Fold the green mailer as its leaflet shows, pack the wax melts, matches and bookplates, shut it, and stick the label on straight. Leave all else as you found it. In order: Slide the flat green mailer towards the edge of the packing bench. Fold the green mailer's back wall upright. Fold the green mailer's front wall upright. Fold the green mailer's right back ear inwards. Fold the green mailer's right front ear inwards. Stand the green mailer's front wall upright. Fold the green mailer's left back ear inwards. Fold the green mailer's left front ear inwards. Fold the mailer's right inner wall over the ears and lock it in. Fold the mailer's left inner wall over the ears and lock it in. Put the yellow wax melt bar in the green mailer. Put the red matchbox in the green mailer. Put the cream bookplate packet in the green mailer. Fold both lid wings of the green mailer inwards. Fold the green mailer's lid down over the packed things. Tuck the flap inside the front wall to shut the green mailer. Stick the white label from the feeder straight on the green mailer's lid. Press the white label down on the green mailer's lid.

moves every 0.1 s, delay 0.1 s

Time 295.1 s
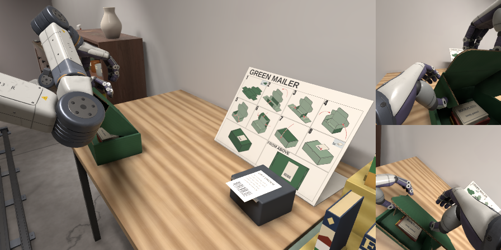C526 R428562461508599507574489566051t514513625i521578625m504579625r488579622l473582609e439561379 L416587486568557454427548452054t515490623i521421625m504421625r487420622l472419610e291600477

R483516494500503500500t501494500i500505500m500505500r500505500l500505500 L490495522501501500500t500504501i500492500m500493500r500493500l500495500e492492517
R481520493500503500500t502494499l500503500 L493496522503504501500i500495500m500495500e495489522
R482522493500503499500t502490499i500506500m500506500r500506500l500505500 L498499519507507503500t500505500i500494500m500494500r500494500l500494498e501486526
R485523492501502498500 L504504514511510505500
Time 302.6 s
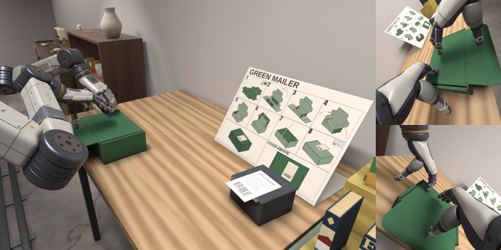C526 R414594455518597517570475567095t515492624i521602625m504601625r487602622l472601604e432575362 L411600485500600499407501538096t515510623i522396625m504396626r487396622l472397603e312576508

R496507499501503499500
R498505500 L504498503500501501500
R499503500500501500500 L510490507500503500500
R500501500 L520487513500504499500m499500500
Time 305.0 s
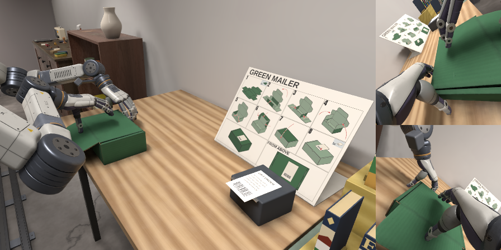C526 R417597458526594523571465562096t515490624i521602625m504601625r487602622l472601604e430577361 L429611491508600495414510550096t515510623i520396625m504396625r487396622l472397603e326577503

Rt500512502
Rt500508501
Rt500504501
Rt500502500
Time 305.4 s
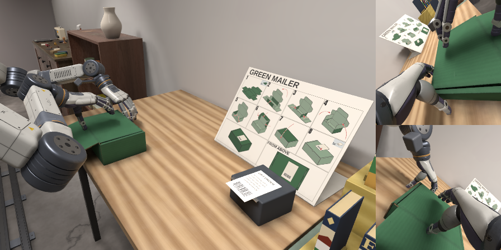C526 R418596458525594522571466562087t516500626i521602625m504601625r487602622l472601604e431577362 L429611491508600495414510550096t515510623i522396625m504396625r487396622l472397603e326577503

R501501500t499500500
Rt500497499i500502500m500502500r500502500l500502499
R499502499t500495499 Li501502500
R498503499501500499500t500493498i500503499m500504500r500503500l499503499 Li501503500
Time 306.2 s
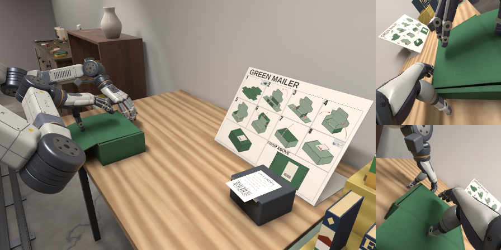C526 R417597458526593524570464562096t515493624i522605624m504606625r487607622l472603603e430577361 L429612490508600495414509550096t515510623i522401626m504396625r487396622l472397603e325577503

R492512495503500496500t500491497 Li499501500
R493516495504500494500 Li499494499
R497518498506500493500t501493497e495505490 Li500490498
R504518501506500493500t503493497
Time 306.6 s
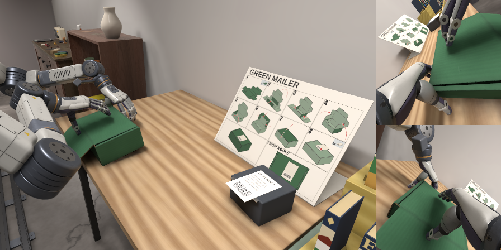C526 R414598456531591528568458560096t513489623i522605624m504606625r487607622l472604602e429579359 L428611490508600495414509551096t515510623i521402626m504396625r487396622l472397603e325577503

R509517504505500494500t502494498
R513516506t505496499
R514514507t505499500 Lt500501500
R514511507500501498500t506502501 Lt501500500
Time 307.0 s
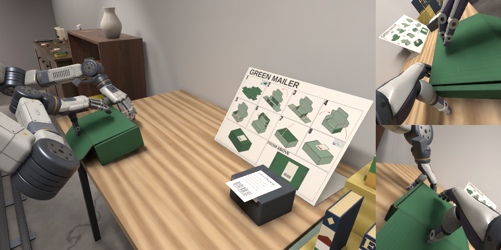C526 R415598457534589532566454559096t513482620i522605624m504606625r487607622l472604602e429579358 L428611490508600496414509551096t515510623i521396625m504396625r487396622l472397603e325577503

R513508507499501500500t502507503 Lt500500499
R512503507499501501500t505510504 Lt500500499
R511500507498501502500t503512505 Lt499501500
R509496506497500503500t501510503
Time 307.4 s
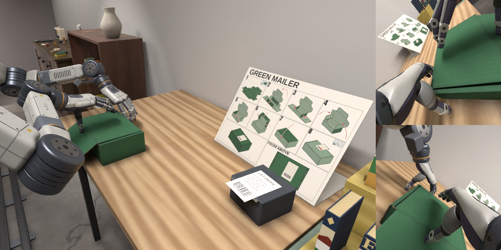C526 R419597459530592527568460561096t515482620i522605624m504606625r487607622l472604602e431577360 L429612490508600496414509550096t515510623i521396625m504396625r487396622l472397603e325577503

R508492506497500503500t501512503
R507490506497500503500t504512503
R505491504498500503500t503506501
R503494502499500502500t502500500
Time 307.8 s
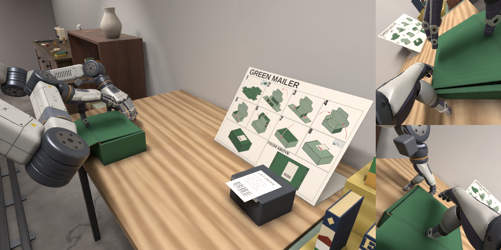C526 R421594461524595522570468563096t518494623i522605624m504606625r487607622l472604602e432575363 L429612490507600495414509550096t515511623i521396625m504396625r487396622l472397603e326577503

Rt500498499
R500499500500500500500 Li501499500
R500500500t499498499
hold
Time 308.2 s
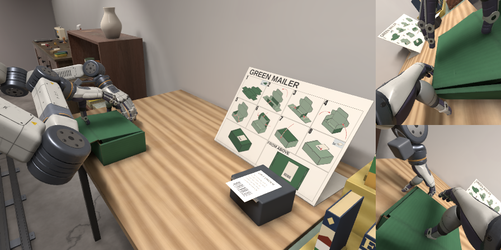C526 R422593462523595521571469563096t519493623i522605624m504606625r487607622l472604602e433574364 L429612490508600495414509551096t515511623i521395625m504396625r487396622l472397603e326577503

Rt499499500 Li500501500
Li499501500
Rt499500500
hold
Rt498500500
hold
hold
hold
Rt498500500
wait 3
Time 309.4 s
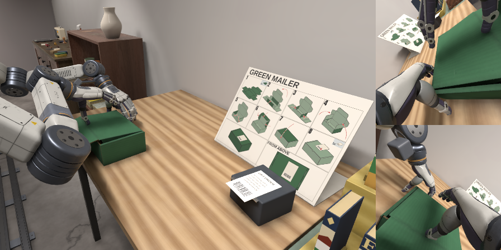C526 R422593462523595521571469563096t516492623i522605624m504606625r487607622l472604602e433574364 L429612490508600495414509551096t515511623i521396625m504396625r487396622l472397603e325577503

hold
hold
hold
hold
hold
hold
Rt498499500
hold
hold
hold
hold
hold
Rt500500499
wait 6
Rt501500501
hold
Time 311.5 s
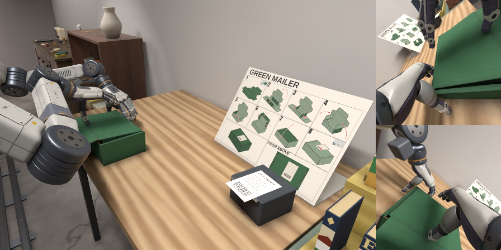C526 R422593462523595521571469563096t515492622i522605624m504606625r487607622l472604602e433574364 L429612490508600495414509551096t515511623i521396625m504396625r487396622l472397603e325577503

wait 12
Rt501499500
hold
hold
hold
hold
hold
hold
hold
hold
hold
hold
Rt501500499
hold
hold
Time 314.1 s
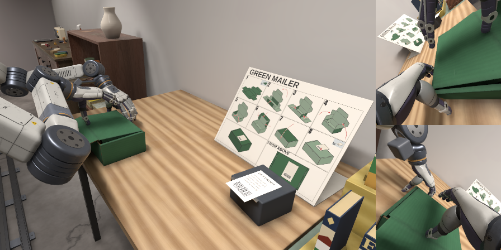C526 R422593462523595521571469563096t516492623i522605624m504606625r487607622l472604602e433574364 L429612490508600495414509551096t515511623i521396625m504396625r487396622l472397603e325577503

hold
hold
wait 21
R504493502498499501500e506493504
R508485504497499503500e509488507
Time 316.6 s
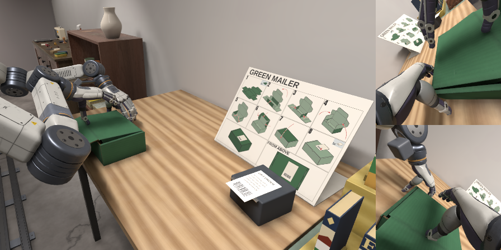C526 R422593462523595521571469563096t516492622i522605624m504606625r487607622l472604602e433574364 L429612490508600495414509551096t515511623i521396625m504396625r487396622l472397603e325577503

R512479506497499504500e510486509
R512478507497499504500e508487509
R513477507e508486509
R514477507498500501500t499497501
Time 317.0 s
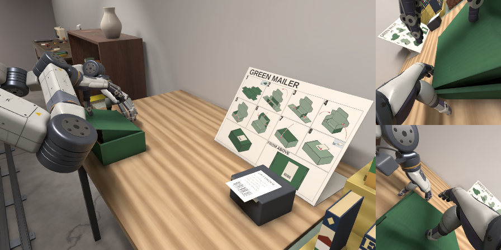C526 R426585464518597517571476566096t517492622i522605624m504606625r487607622l472604602e437569367 L429612490508600495414509551096t515511623i521396625m504396625r487396622l472397603e325577503

R515477508499500501500t498496501
R517477509
R518477510
R517476510t500509501i499492501m500495500r500495500l500497502
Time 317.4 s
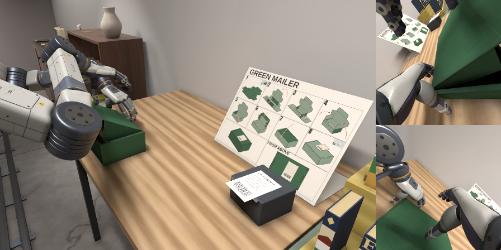C526 R433576467516597516572477566096t515488623i522605624m504606625r487607622l472604602e439564371 L429612490508600495414509551096t515511623i521396625m504396625r487396622l472397603e325577503

R508475505t500504501i499491501
R498475498501500499500t500506501i500492501m500495500l500497502
R491475494501500498500t500505500i500494500m500495500r500496500l500496502
R490476493502500498500i500495500m500495500r500496500
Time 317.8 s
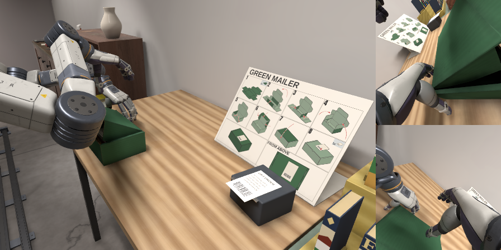C526 R435566468517597516571476566089t515494624i521596625m504601625r487602622l472601604e441559374 L429612490508600495414509551096t515511623i521396625m504396625r487396622l472397603e325577503

R489481493t500504500i500495500m500495500r500496500l500497502e504491504
R489486492501500499500t500504500i500495500m500495500r500496500
R489491492501500498500t500505500i500495500m500495500r500496500l500498501
R488495491502500498500i500495500m500495500r500496500l500495502
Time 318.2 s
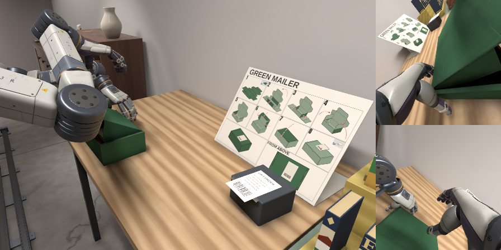C526 R431558465519596518571473566076t515501624i521589625m504595625r487597622l472597606e443556376 L429612490508600495414509551096t515511623i521396625m504396625r487396622l472397603e326577503

R487499490501500498500t500504500i500495500m500495500r500496500l500495502
R486502490501500498500t500505500i500495500m500495500r500496500
R486502491501500498500i500495500m500495500r500496500l500493501
R486502491502500499500t500504500i500495500m500495500r500496500l500493501
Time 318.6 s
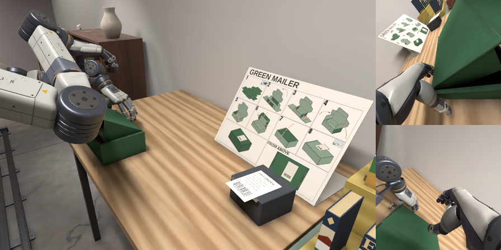C526 R425558461522595520570470565065t515506624i521583625m504588625r487592622l472591608e442556376 L429612490508600495414509551096t515511623i521396625m504396625r487396622l472397603e325577503

R487501491502500499500t500504500i500495500m500495500r500496500l500494500
R486502490501500499500t500504500i500495500m500495500r500495500l500495500
R486502490501500498500t500504500i500495500m500495500r500495500l500495500
R486502491501500498500t500504500i500495500m500495500r500495500l500494500
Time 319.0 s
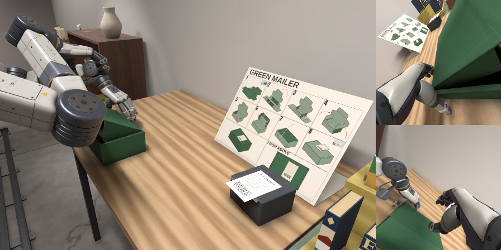C526 R420558458524594523569467564054t515511624i521577625m504582625r487586622l473583609e441558375 L429612490508600495414509551096t515511623i521396625m504396625r487396622l472397603e325577503

R487502491502500498500t500504500i500495500m500495500r500495500l500494500
R487502491t500504500i500495500m500495500r500495500l500495500e499501501
R488502491501500499500t500504500i500495500m500495500r500495500l500494500
R490501493501500499500t500504500i500495500m500495500r500495500l500495500
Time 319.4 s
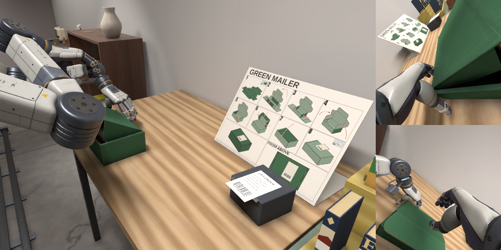C526 R415559454526593525568464563043t515515624i521571625m504576625r487580622l473576609e440560376 L429612490508600495414509551096t515511623i521396625m504396625r487396622l472397603e325577503

R493501495500501499500t500504500i500495500m500495500r500495500l500495500e501497504
R496500497499501499500t500505500i500495500m500495500r500495500l500495500e503492504
R498500499t500505500i500495500m500495500r500495500l500495500e503493503
Rt500505500i500495500m500495500r500494500l500495500
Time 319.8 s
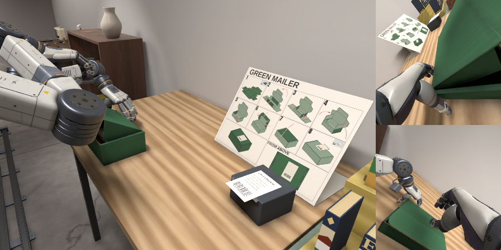C526 R412559452528593525568463563032t515520624i521565625m504570625r487574622l473569609e441559377 L429612490508600495414509551096t515511623i521396625m504396625r487396622l472397603e325577503

Rt500505500i500495500m500495500r500494500l500495500
Rt500505500i500495500m500495500r500494500l500495500
Rt500505500i500495500m500495500r500494500l500495500
Rt500505500i500495500m500495500r500494500l500495500
